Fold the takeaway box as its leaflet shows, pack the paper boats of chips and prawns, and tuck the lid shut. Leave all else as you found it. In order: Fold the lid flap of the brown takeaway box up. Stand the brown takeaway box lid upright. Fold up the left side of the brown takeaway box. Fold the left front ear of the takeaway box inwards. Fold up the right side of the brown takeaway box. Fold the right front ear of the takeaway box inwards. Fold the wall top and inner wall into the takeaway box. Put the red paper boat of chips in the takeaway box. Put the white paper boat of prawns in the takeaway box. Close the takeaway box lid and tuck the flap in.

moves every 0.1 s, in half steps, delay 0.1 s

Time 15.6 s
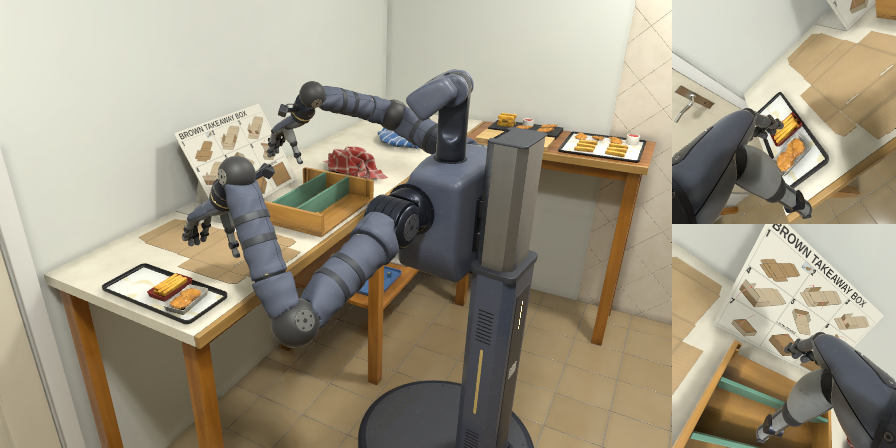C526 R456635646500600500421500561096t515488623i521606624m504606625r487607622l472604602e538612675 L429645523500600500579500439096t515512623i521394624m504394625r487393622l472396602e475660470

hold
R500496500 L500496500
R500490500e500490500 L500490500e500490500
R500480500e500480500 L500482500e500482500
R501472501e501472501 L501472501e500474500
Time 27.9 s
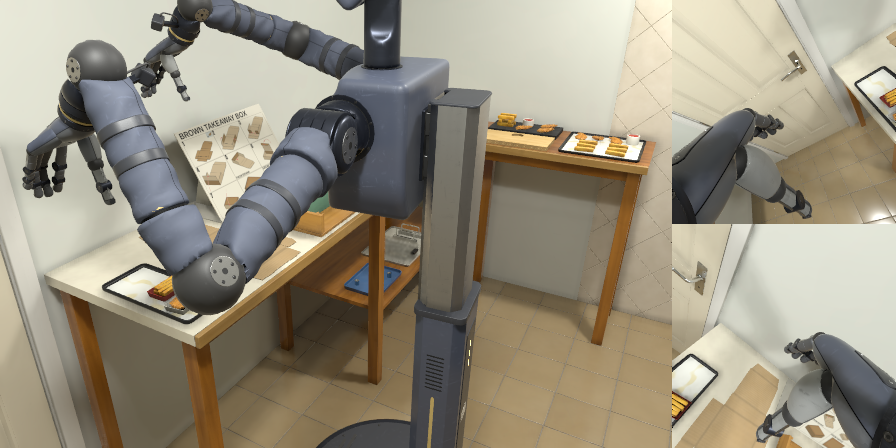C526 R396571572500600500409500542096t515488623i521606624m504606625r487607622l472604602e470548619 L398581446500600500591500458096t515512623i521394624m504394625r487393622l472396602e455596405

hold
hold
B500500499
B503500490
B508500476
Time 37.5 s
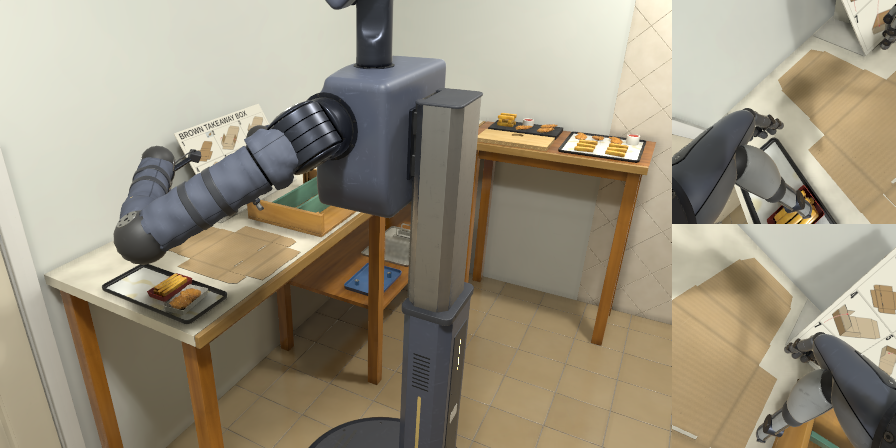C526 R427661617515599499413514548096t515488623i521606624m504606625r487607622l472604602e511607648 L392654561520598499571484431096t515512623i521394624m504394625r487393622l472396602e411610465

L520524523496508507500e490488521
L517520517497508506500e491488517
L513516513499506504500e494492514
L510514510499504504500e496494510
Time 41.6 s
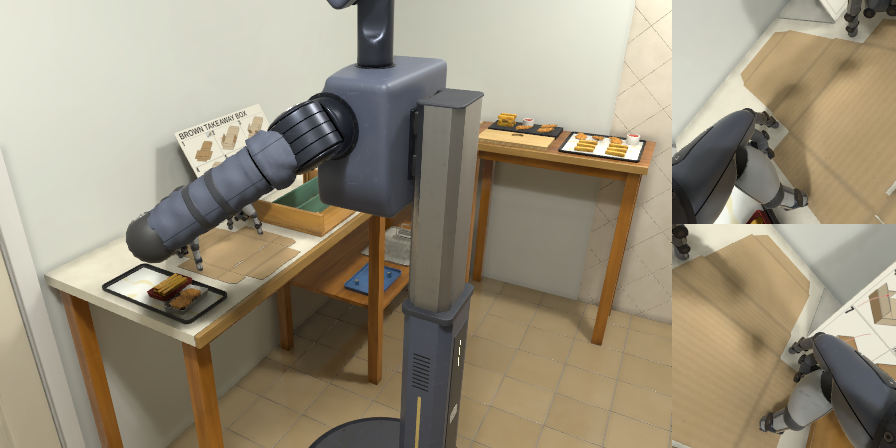C526 R427680616514599500413512548064t515498624i514610621m506543574r490540566l478539559e512616643 L398680568512599494564487425065t515502624i515387620m506457574r490460565l479461560e413615473

R507494485i502492503 L514490492i500509504
R514490475i502489503 L524488482i500512504e497490483
R523492469i501489503 L531492472i500511503e500492475
R533494468i500493502 L537496469i500508502e505498470
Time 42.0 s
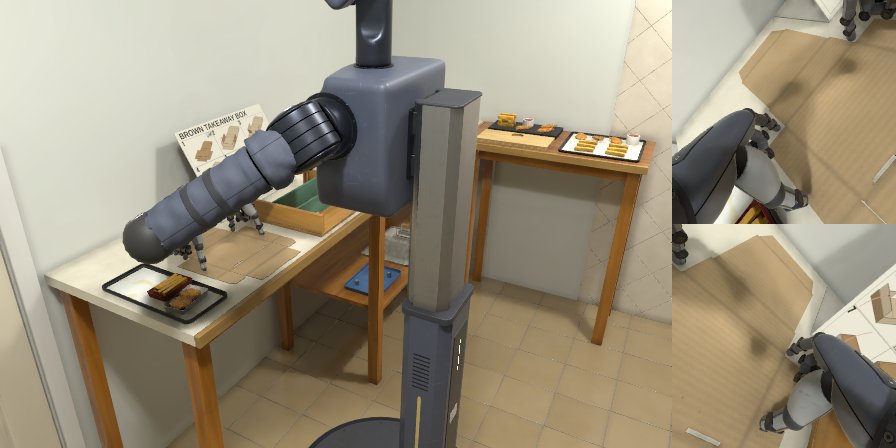C526 R429679612515599500413514548060t515498625i516602624m506543574r490540566l478539559e511615643 L402679565512599493564486425060t515502624i515397624m506457574r490460566l479461560e412614471

R540498467i499494501 L541500468i500505501
R543500467 L541500468
R543500467 L539500468
R541500465 L539500468
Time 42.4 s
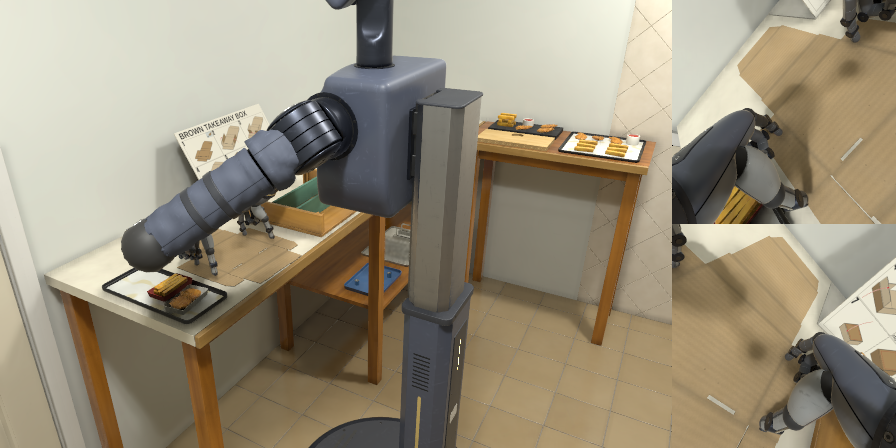C526 R438678604516599500413514548056t515498624i515595625m506543574r490540566l478539559e515617643 L411678558512599493564486425057t515502624i515404625m506457574r490460566l479461560e414614464

R537498466i500501500 L533496471
R511480489500498500500 L504480490
R480464511499496499500 L470464515501500499500
R456470518496490499500e476472510 L444464543
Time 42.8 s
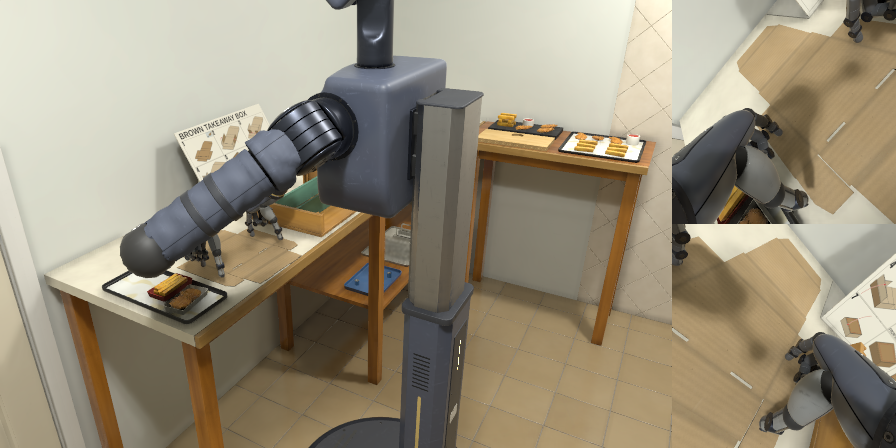C526 R443675600515599500413513547057t515498624i515596625m506543574r490540566l478539559e517618643 L414675554512599493565487425057t515502624i515404625m506457574r490460566l479461560e415614459

R442484515496482499500 L431476564501502499500
R435494513494478500500 L424484577e477486570
R433498509494476500500 L421488583503502500500e479486579
R435500508494476500500 L420488584503502500500
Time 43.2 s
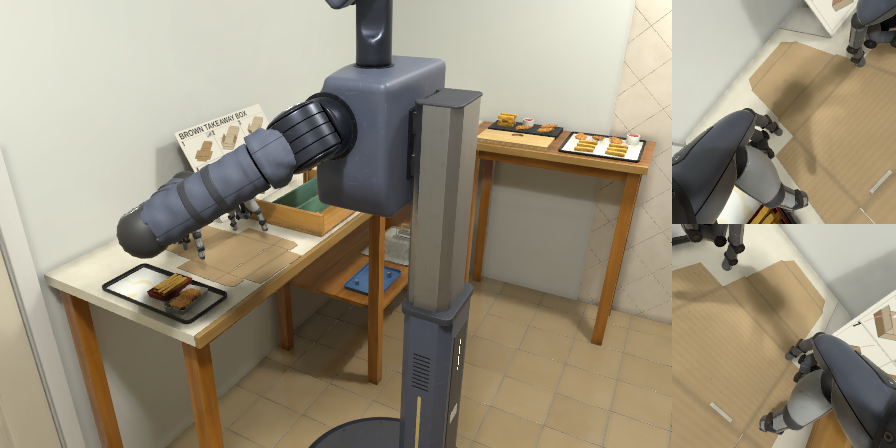C526 R430672603517599499407516534057t515498624i515596625m506543574r490540566l478539559e511613644 L399670569514599494563486424057t515502624i515404625m506457574r490460566l479461560e411610470

R438502508494478500500 L421490583504502499500
R450510507494484500500 L426496576
R467518504496488501500 L430500569
R484526501499494501500 L439502560501502501500
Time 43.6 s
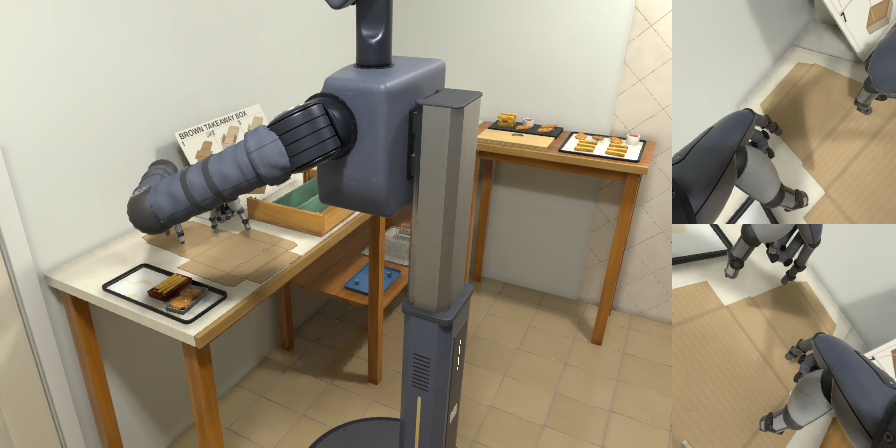C526 R418674605518598497404518520057t515498624i515596625m506543574r490540566l478539559e504612642 L382669586515599495562487423057t515502624i515404625m506457574r490460566l479461560e409608489

R497532497 L450504549
R501528496 L471504525
R501518499 L491502506
R503518500i501502500
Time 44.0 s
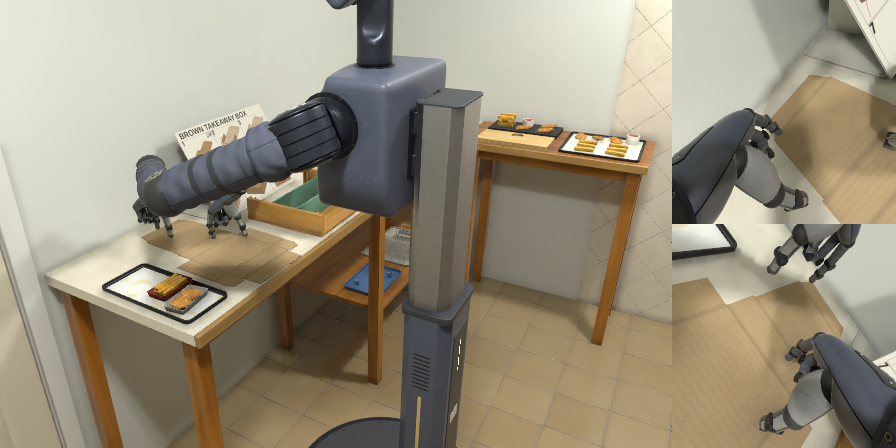C526 R416678604516599497403516518056t515498624i514594625m506543574r490540566l478539559e502614640 L374669595515599495561487422057t515502624i515404625m506457574r490460566l479461560e411606504

hold
hold
Ri502503500 L497504503
R504514501i503504500 L500504497
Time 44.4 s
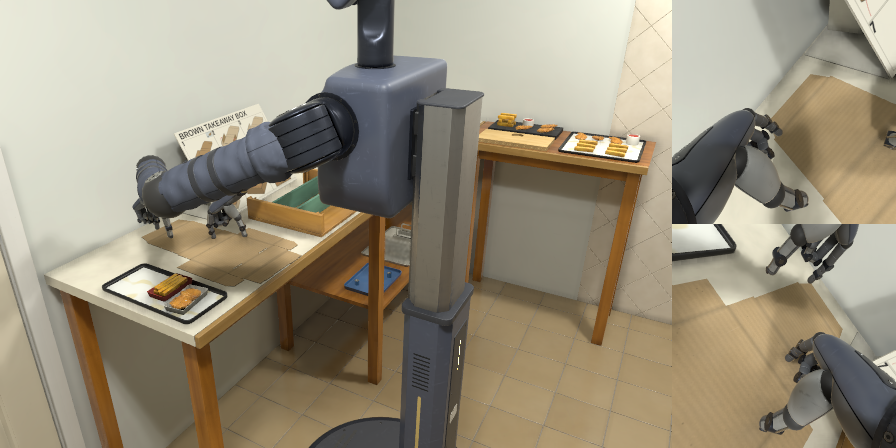C526 R416678604515599497403515518056t515498624i514593625m506543574r490540566l478539559e503614640 L374669595514599496562488422057t515502624i515404625m506457574r490460566l479461560e411606504

R508498503500502494500i503505500 L522506473
R511482506501506493500 L542512448499500501500e487508426
R517478512504516496500 L552512436
R528484517504526499500i499499500e515492513 L556508434497500500500
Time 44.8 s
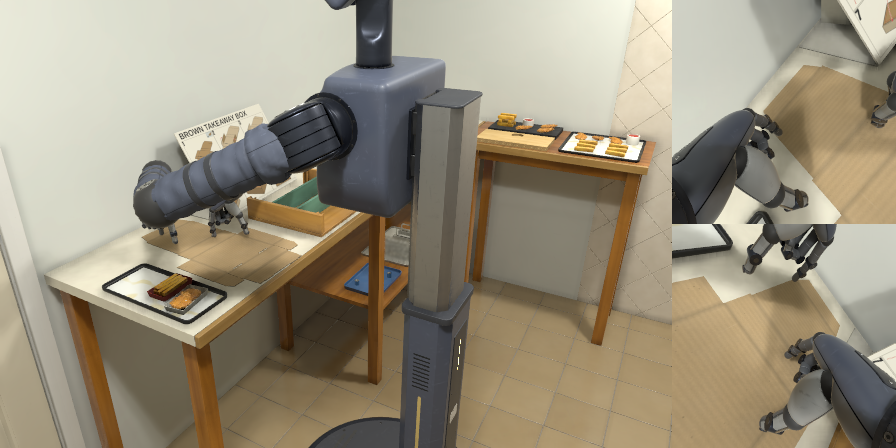C526 R418676605517599498404517522058t515498624i517598625m506543574r490540566l478539559e504613641 L380671587513599495562488422057t515502624i515404625m506457574r490460566l479461560e410608496

R537494523506528500500i498498500 L557510436
R536496526507528501500 L556510437497502500500
R534500523506528500500 L553512440497502500500
R528502520506526500500 L546514444497502500500
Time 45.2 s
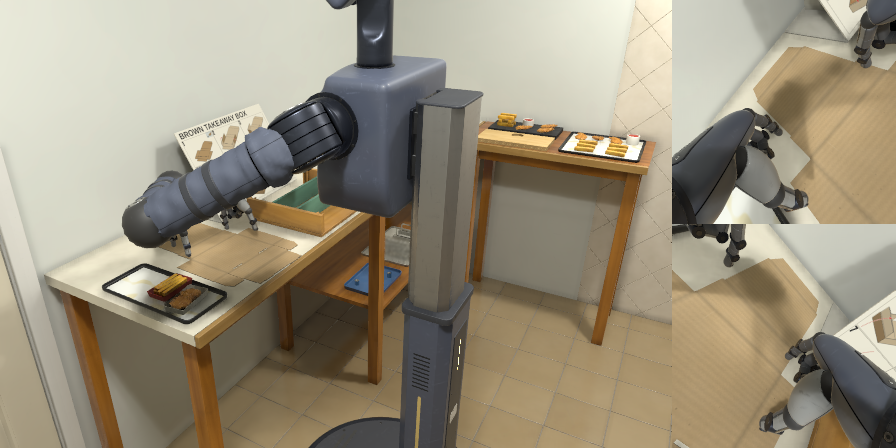C526 R425674610515599498411515542057t515498624i515596625m506543574r490540566l478539559e508613643 L392673573512599493562487422057t515502624i515404625m506457574r490460566l479461560e409610479

R518508513504516499500 L529518464
R508516506501506499500 L513520485
R503524503 L506522497
R501524501 L500522500
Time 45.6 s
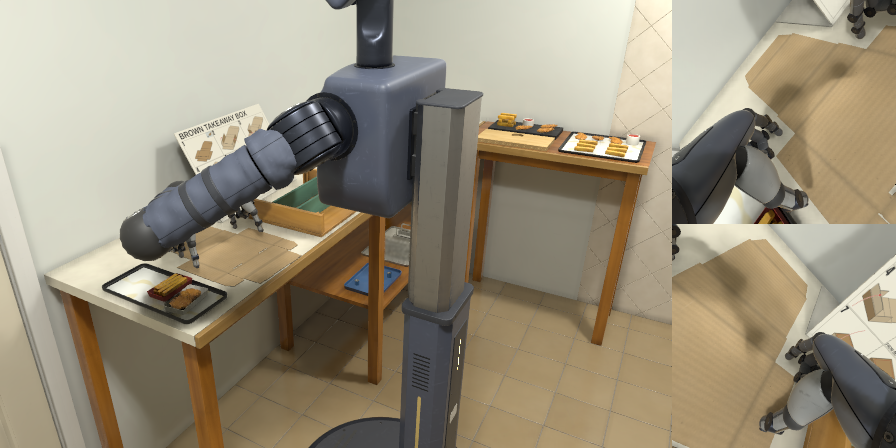C526 R429677613516599499416514552057t515498624i515596625m506543574r490540566l478539559e511615643 L398677566512599493561487422057t515502624i515404625m506457574r490460566l479461560e411612471

R500514500 L499514501
hold
hold
Li501501501
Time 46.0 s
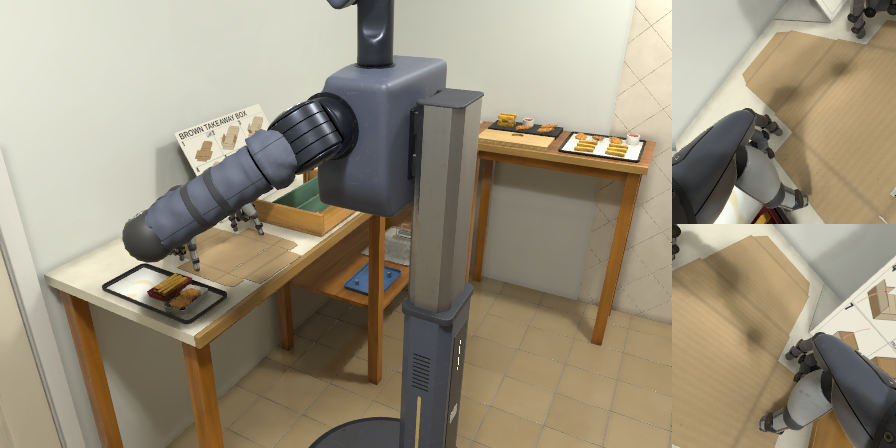C526 R429679613515599499415513552057t515498624i514596625m506543574r490540566l478539559e511616643 L397679566512599493561487422057t515502624i515404625m506457574r490460566l479461560e412613471

R501506499i501500500 L501504499
R510504493 L511504494
R520502483 L523502489
R533500473i502498501 L537502478497498500500e503500480
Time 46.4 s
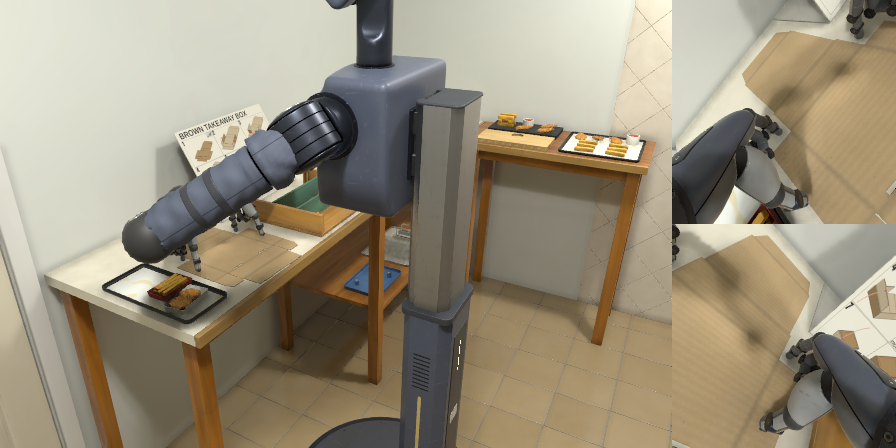C526 R430679612515599499415513552058t515498624i514598625m506543574r490540566l478539559e511616643 L399679566512599493561487422058t515502624i515402625m506457574r490460566l479461560e412613470

R543502469500496497500i501497501 L548502467497496500500e506500472
R544502468 L553502462499494499500i500503500e509504466
R546502467499496499500i501496500e517502506 L553502462
R546502467499494499500 L553502462499496499500i500503500
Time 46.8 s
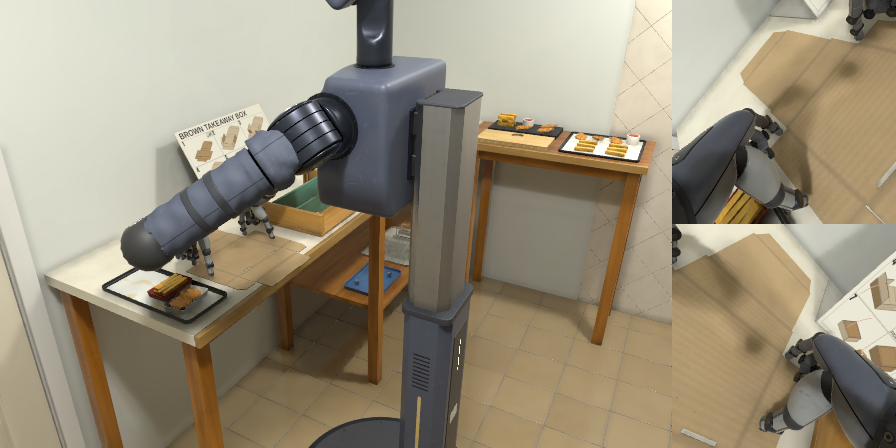C526 R438679605515599500414513550058t515498624i515597625m506543574r490540566l478539559e515617643 L409679559512599493564487424057t515502624i515404625m506457574r490460566l479461560e414614464

R540498472499494499500i500497500 L546498467499496499500
R513482490499496499500 L513480487i500502501
R482466510499494499500i499500500 L474462514
R456468515496488499500i499502500 L443464542i500499500
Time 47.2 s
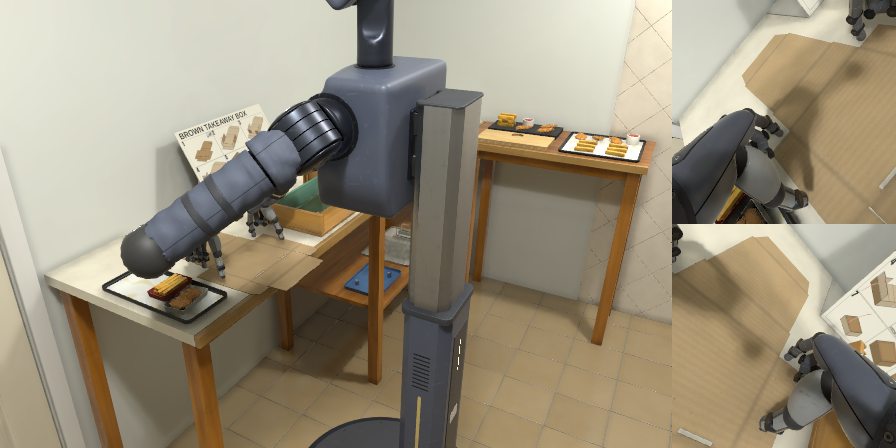C526 R444676601515599500413514547056t515498624i516594625m506543574r490540566l478539559e518617644 L415676554512599493565487425056t515502624i515406626m506457574r490460566l479461560e415614459

R440484513496482499500 L429476564501502499500
R433494509496478499500 L423484578503502497500
R431496503494478500500e459482492 L421488583503502497500i500499500e482486579
R431500503494478500500 L421488583503502500500e484482583
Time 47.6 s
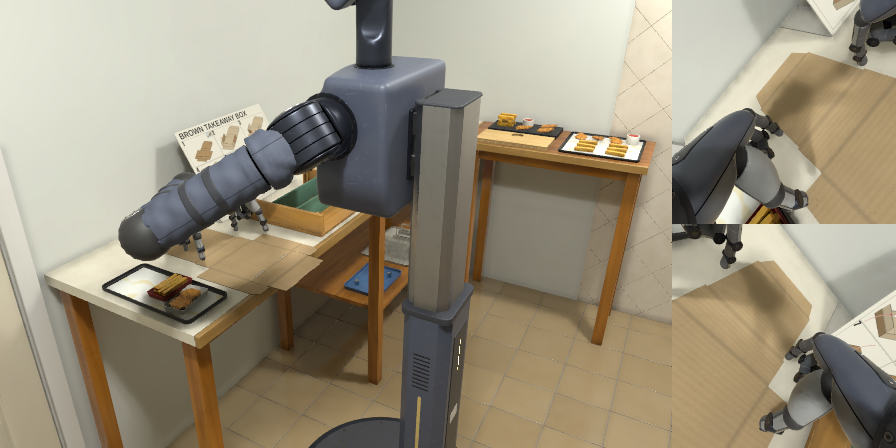C526 R430673604517599499407516533057t515498624i515596625m506543574r490540566l478539559e512614644 L399671569514599494564486424056t515502624i515405626m506457574r490460566l479461560e411612470

R435502502494478500500 L421490580504502501500
R450510501494482500500 L423496576
R466518502496488501500 L429498570
R484528501 L440502559501502501500
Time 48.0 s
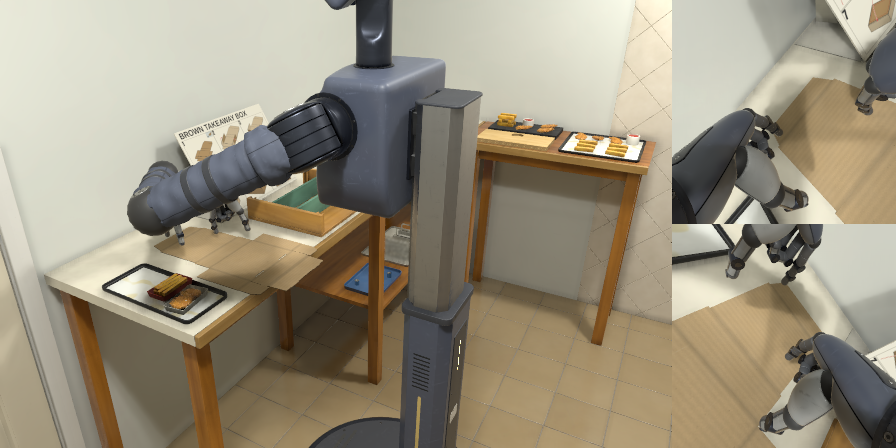C526 R418674604518598497403518519057t515498624i515596625m506543574r490540566l478539559e503611642 L382670586515599495563487423057t515502624i515404626m506457574r490460566l479461560e409608489

R497532497 L450504546
R501526499 L470504527
R503522500
R504524499i501502500
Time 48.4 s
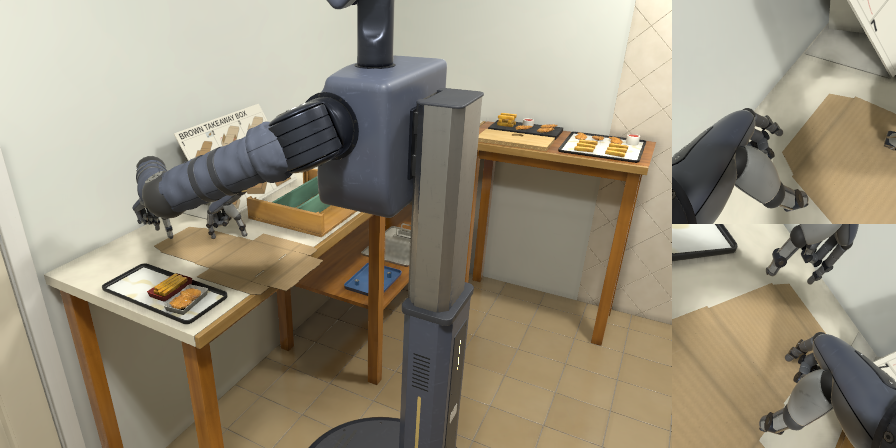C526 R416678604515599497403516517056t515498624i514594625m506543574r490540566l478539559e502613640 L374670595514599496562488423057t515502624i515404626m506457574r490460566l479461560e411606504

R503522500500500494500i502503500 L496506499
hold
Ri503504500
Ri503506500
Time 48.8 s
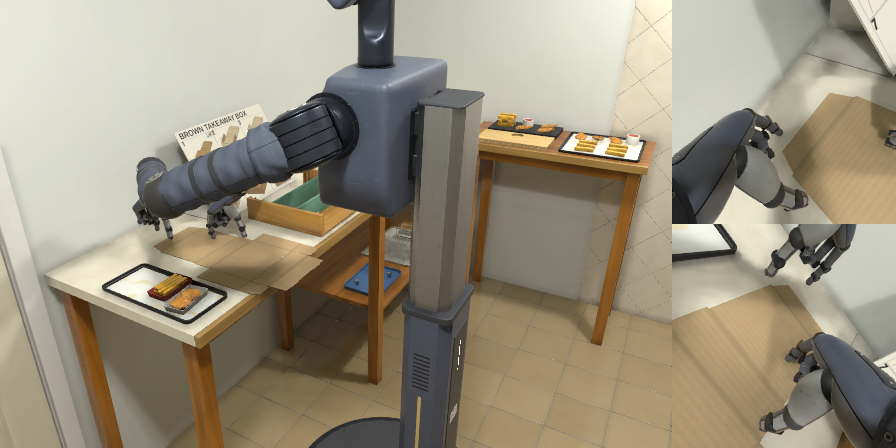C526 R416678604514599498403514517055t515498624i514593626m506543574r490540566l478539559e503614640 L374670594514599496562488423057t515502624i515404626m506457574r490460566l479461560e411607504

hold
Ri503507499 L493504501
Ri504507499 L491506503
hold
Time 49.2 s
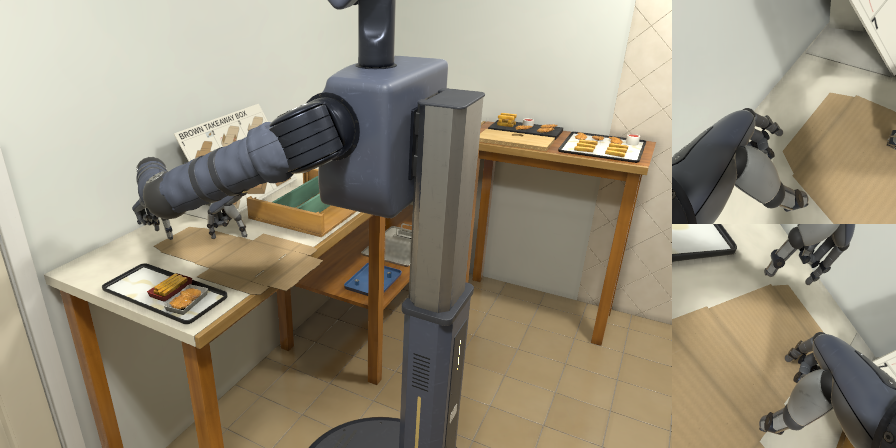C526 R416678604514599498403514518056t515498624i514593626m506543574r490540566l478539559e503614640 L373670594514599496562488423057t515502624i515404626m506457574r490460566l479461560e411607504

Ri504508499
Ri504508498
Ri504509498
L494504503t500494500i500505500
R504518499i504509499 L491510506t501490495i500511492
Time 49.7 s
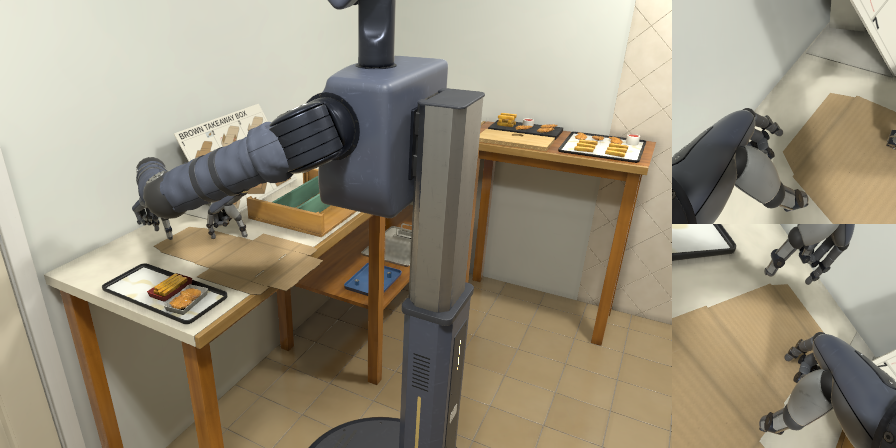C526 R416678604514599498403514518056t515498624i515594625m506543574r490540566l478539559e503614640 L373670594514599496562488423057t515502624i515404626m506457574r490460566l479461560e411607504

L490516507t500487488i500511490
R501518499i503509498 L490518507t501488484i501511483
Ri503509498 L487518507t500491494i500504498r500500499
L487518507t499502500i500499499r500499500
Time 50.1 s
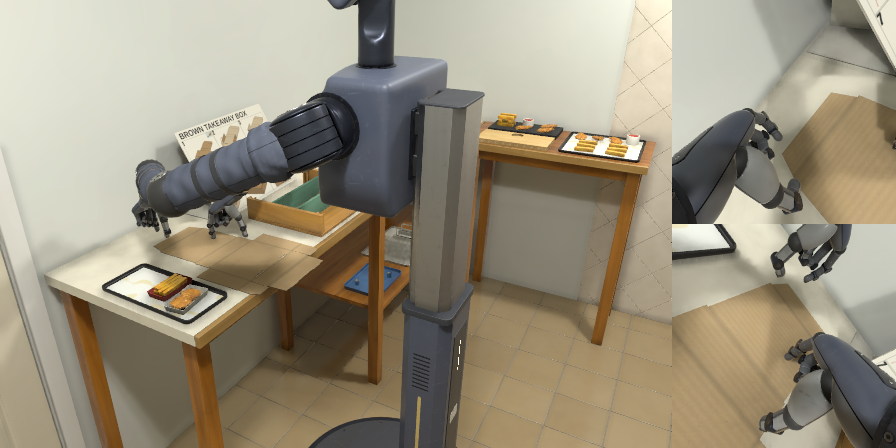C526 R416678604514599498403514518057t515498624i515595625m506543574r490540566l478539559e503614640 L372672595514599496562488423034t516487613i515419614m506457574r490460566l479461560e412607507

L489518508t499500499i500501499
L489516508t500490496i501513494m500500498r500499498l500499498
L490516507t502479493i503521492m500500497r500500497l501500497
L489518506t500504500i500496499m500500499r500501500l501500500
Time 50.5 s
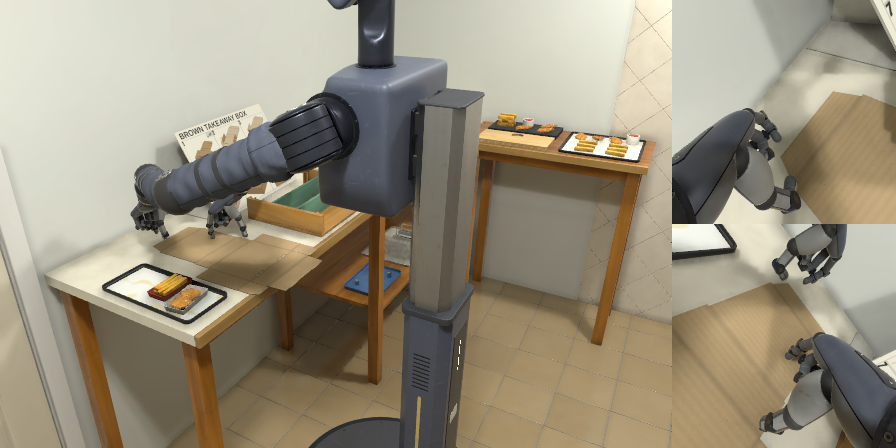C526 R416678604514599498403514518057t515498624i516596625m506543574r490540566l478539559e503614640 L371676597514599496562488423027t515483610i516424611m506456574r490459566l479461559e414608511

Ri502508499 L490522507t500509499i499490499m500500502r500500502l500500502
L491530506500498500500l500500502
L496534504t500503498
Ri502507499 L496530501
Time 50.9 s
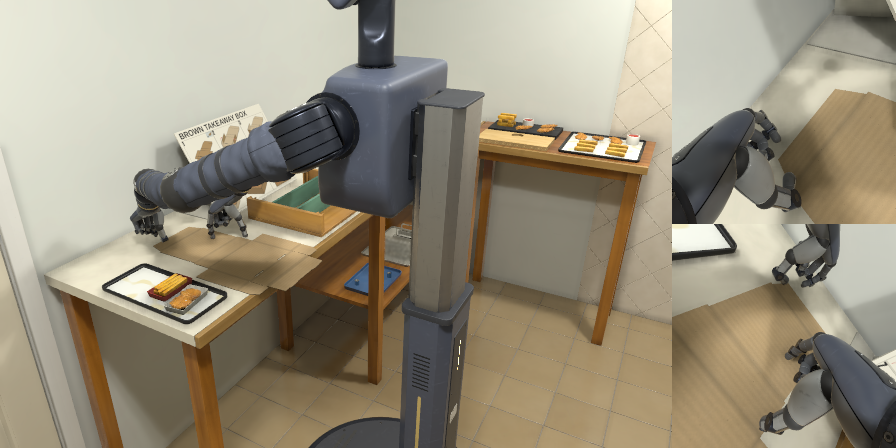C526 R416678604514599498403514518057t515498624i515596625m506543574r490540566l478539559e503614640 L369680598514599496563488423028t516483608i516423608m506457574r490460566l479461559e417609515

L497520500
R500518500i502507498 L503512494
L510506493
L513504490
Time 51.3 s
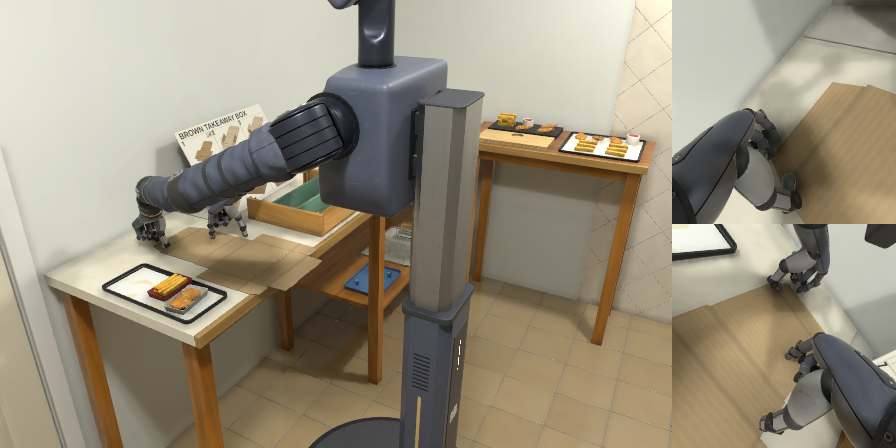C526 R416678604514599498403514518057t515498624i515596626m506543574r490540566l478539559e503614640 L370684598514599496563488423029t516484607i516423607m506456574r490459566l479461560e418610516

L511504492
L507506496
hold
Li501506499
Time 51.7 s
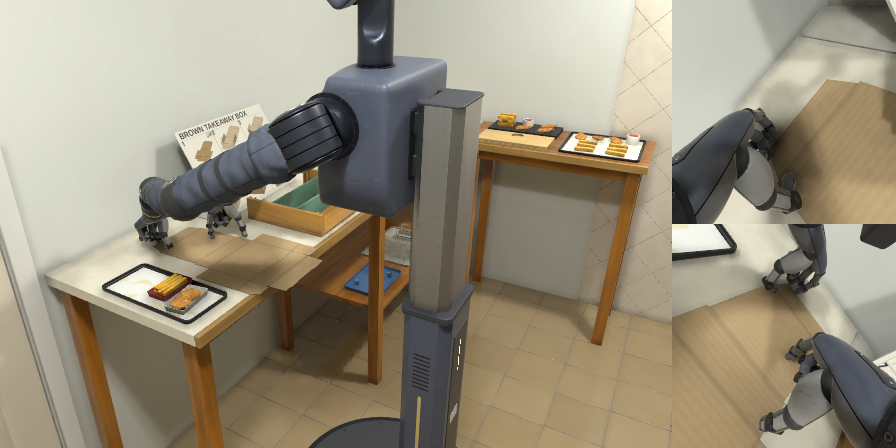C526 R416678604514599498403514518057t515498624i515596625m506543574r490540566l478539559e503614640 L372684596513599496563489423032t516484607i515418608m506456574r490459566l479461560e417612511

Li501507499
L503504500i501508499
L503498500e494492494
Ri502508499 L504490499i501509499
L507484499i501510498
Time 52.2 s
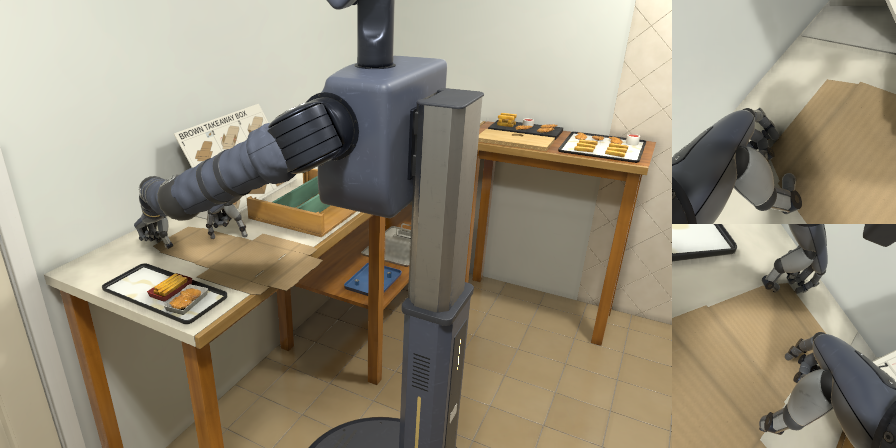C526 R416678604514599498403514517057t515498624i515595625m506543574r490540566l478539559e503614640 L372683596514599496563488424031t516484607i515418608m506456574r490459566l479461560e416611511

L511482497i502511498
Ri502510498 L517478495
L526478492i502512497
L530486488
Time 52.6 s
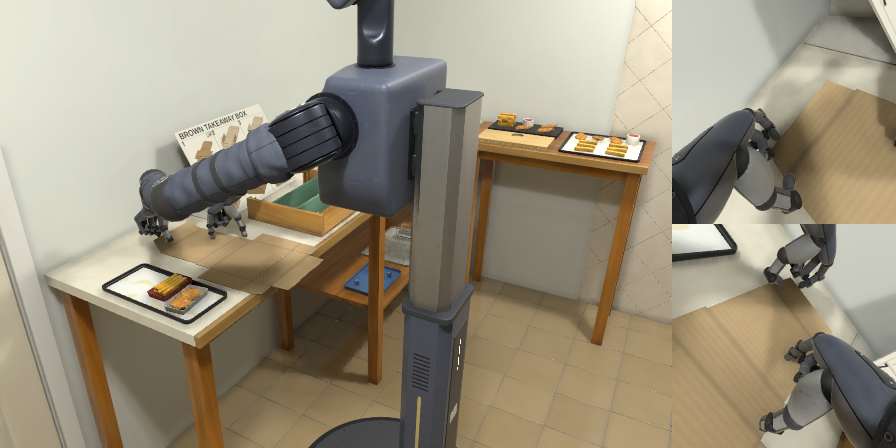C526 R416678604514599498403514517056t515498624i515594626m506543574r490540566l478539559e503614640 L374677595513599497564489424031t516484607i516420608m506456574r490459566l479461560e413609507

L534496483
L536508482
Ri501509498 L528514483i500501502
L521516488i499498502
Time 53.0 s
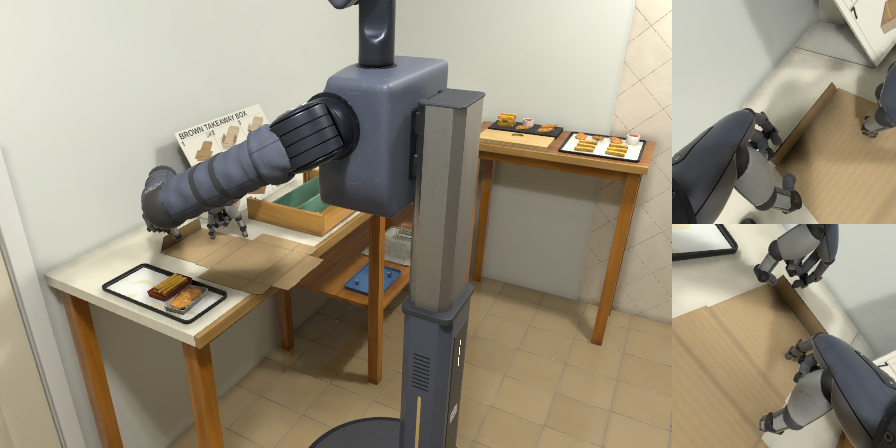C526 R416678604514599498403514517057t515498624i515596626m506543574r490540566l478539559e503614640 L381675591513599497563489423025t516484607i517431604m506456574r490459566l479461560e411610499

L510512493i499496503
L486500505i499494503
L463488519i499493503
L453488529i499494502
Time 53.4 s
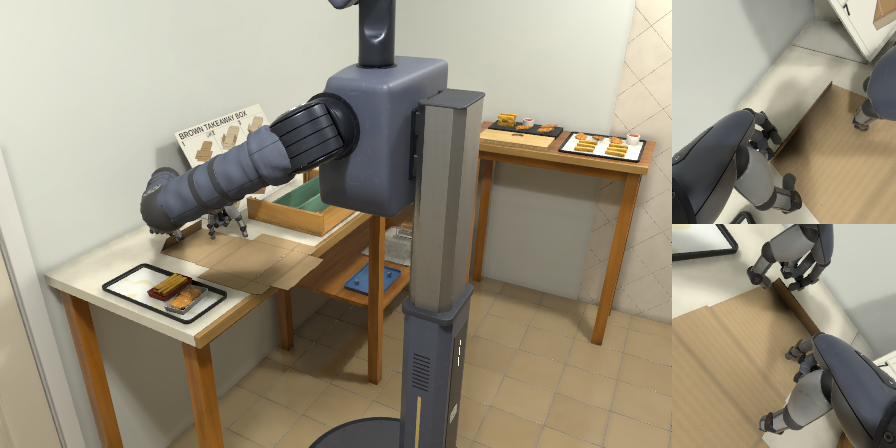C526 R416678604514599498403514517057t515498624i515597626m506543574r490540566l478539559e503614640 L381675591514599496563489423027t516484607i516426608m506456574r490459566l479461560e411611497

Ri502508497 L457496525i499496500
L474500514i500498499
Li500500499
hold
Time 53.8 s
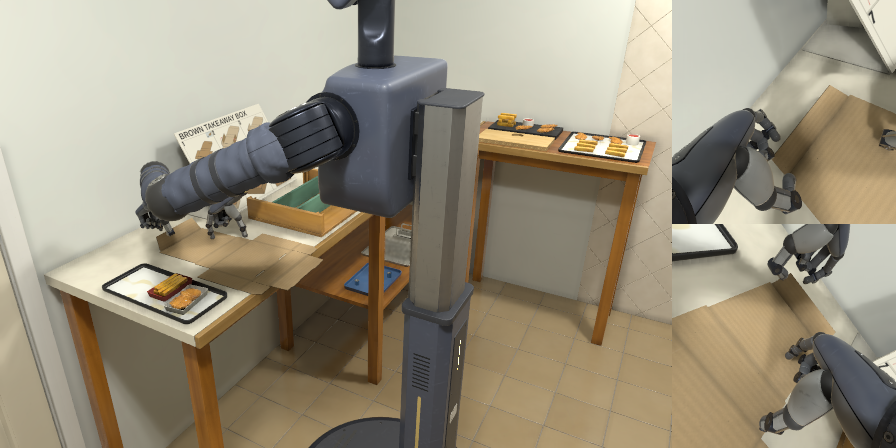C526 R416678604514599497403514517057t515498624i515597624m506543574r490540566l478539559e503614640 L375673595514599496563488423030t516484607i516422608m506456574r490459566l479461560e412608504

hold
R507494499i501507499 L493512504499490501500t501495500i501505500
R516474493 L489522508497482503500
R538464485490506498500i499498501 L489524508497480503500i501505500
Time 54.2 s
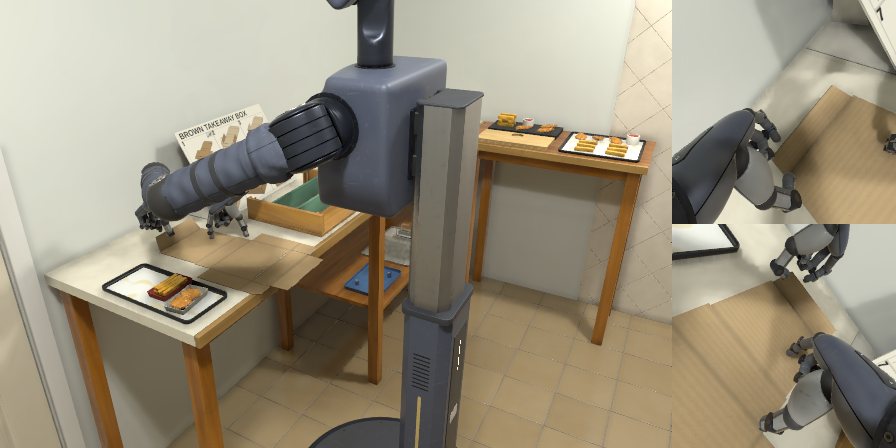C526 R417677604516599498403516517061t515498624i516603623m506543574r490540566l478539559e503614640 L374675595514599496567488426026t516481607i516425608m506456574r490459566l479461560e412609505

R570472474483512503500i499493502e555496530 L494520506497480503500t500497500i500505500
R597486467474516505500i499493502 L503514503496480504500i500505500e505498517
R609498463467520507500 L508510500496482504500i500505500
R612504463465522510500 L507510501497482503500t500499499i500505500
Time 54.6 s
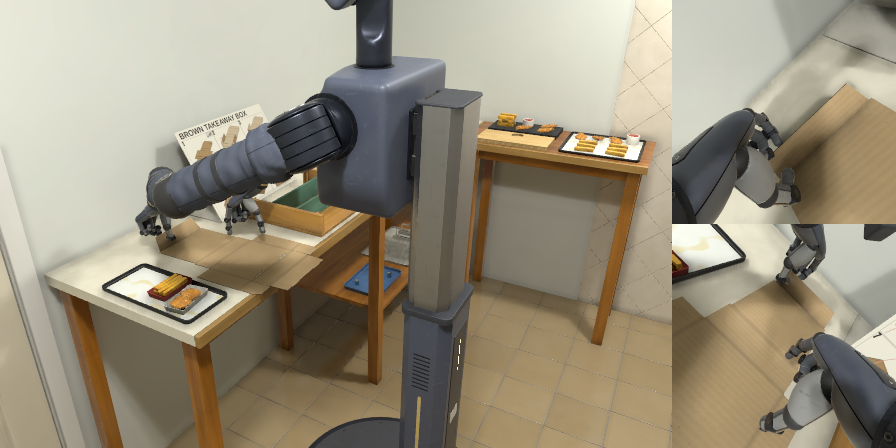C526 R433672597512598481404516524057t515498625i515597625m506543574r490540566l478539559e515613646 L373679596512599495577488438019t517477607i517431608m506456574r490459566l479461560e414609510

R612506463465522510500 L507512501497482503500t501497500i501505500
R605506464466522508500 L504510501497486503500t501496500i501505500
R594510467470518507500 L500504503497490503500t501496500i501505500
R562520478479512504500 L497502503497492500500t500496500i500505500
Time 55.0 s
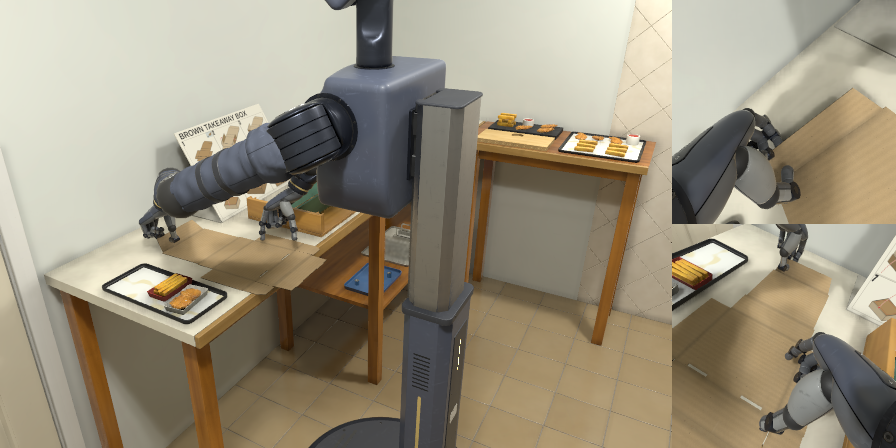C526 R457673588500590456408517536057t515498625i515596625m506543574r490540566l478539559e541616649 L374681597511599495584488447012t517474607i518437608m506456574r490459566l479461560e416610512

R530528490490506501500e530498496 L496502501499492501500t500496500i500505500
R509532497 L494500503t500496500i500505500
R501532499 L494500503500498500500t500496500i501505500
R501520499 Lt500496500i501505500
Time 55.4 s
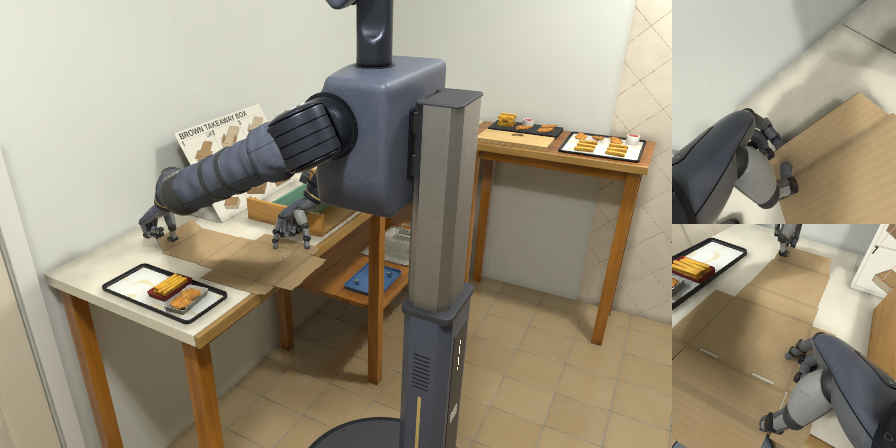C526 R462678586496587450409518538057t515498625i515595626m506543574r490540566l478539559e551615648 L373681597510599494587488451004t517469607i518443608m506457574r490459566l479461560e417610514

L497500503t500496500i501505500
L497500503t500496500i500502500
L497498500t500501499i500501499
Ri498501500 L501496499t501493495i501508494m500500499r500500498l500500499
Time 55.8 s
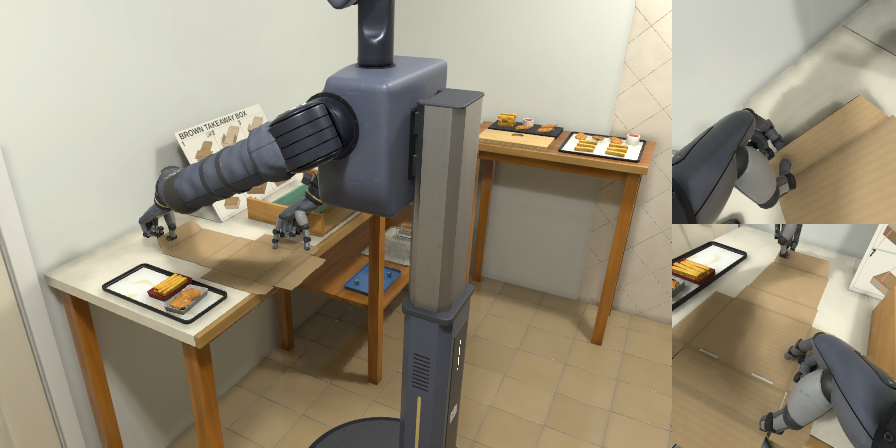C526 R463678586494587451409515539057t515498625i516595626m506543574r490540566l478539559e552616647 L373680597510599494587488452000t517466607i519446609m506456574r490459566l479461560e417609515

L503494497t502485490i503515489m500500497r500500497l500500497
Ri498502499 L507486496t503480488i504518486m500500497
L507472496500500503500i504516488m500500497r500500497l501500497
Ri497501499 L507446493503500506500t503479487i504517488m500500497r500500497
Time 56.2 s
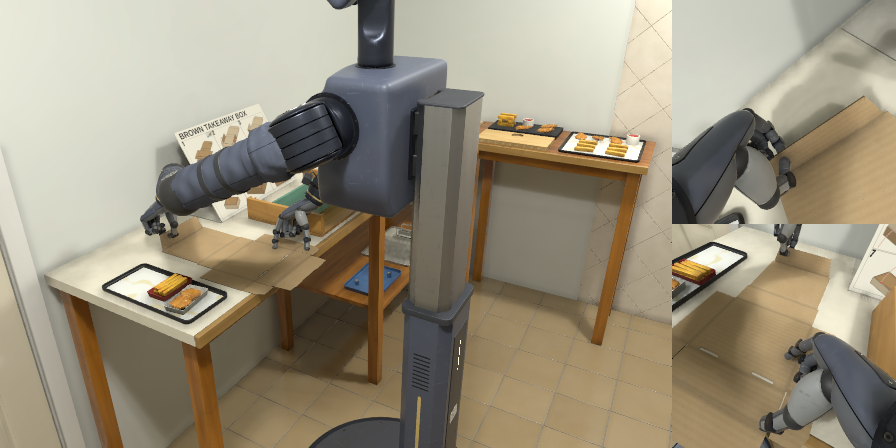C526 R463678586494587451409515539057t515498624i516596625m506543574r490540566l478539559e552616647 L375677597510599494587488452000t518464606i520450606m506457571r490459563l479461557e416609513

L513422490504500507500m500500497l501499498
R501516499 L524406485507500510500m500500497r500500497l500499498e468472450
Ri497501500 L537404478507500513500t503478485m500500497l500500498e471470447
L548408472507500513500m500500497r499500497l500500498e477474450
